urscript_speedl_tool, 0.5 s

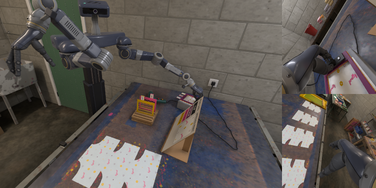R -387 202 500, 14 99 -6, -64 5 -77, 96, tips 15 -12 123, 21 106 124, 4 106 125, -13 107 122, -28 104 102. L 552 663 1072, 28 96 6, -74 18 65, 10, tips 16 -34 124, 24 -59 125, 6 -59 125, -10 -43 56, -22 -42 51. Base. Camera 790, 2 51 86, 100 -5 0

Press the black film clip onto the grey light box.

speedl(in_tool([0.001, -0.001, 0.000, 0.00, 0.00, 0.00]), a=5) # right
rq_move(0) # right
set_thumb([0.000, 0.000, 0.000]) # right
set_index([0.000, 0.000, 0.000]) # right
set_middle([0.000, 0.000, 0.000]) # right
set_ring([0.000, 0.000, 0.000]) # right
set_little([0.000, 0.000, 0.000]) # right
speedl(in_tool([0.003, 0.002, 0.014, 0.00, 0.00, 0.00]), a=5) # left
rq_move(255) # left
set_thumb([0.000, 0.000, 0.000]) # left
set_index([0.000, 0.000, 0.000]) # left
set_middle([0.000, 0.000, 0.000]) # left
set_ring([0.000, 0.000, 0.000]) # left
set_little([0.000, 0.000, 0.000]) # left
set_base([0.000, 0.000, 0.000])
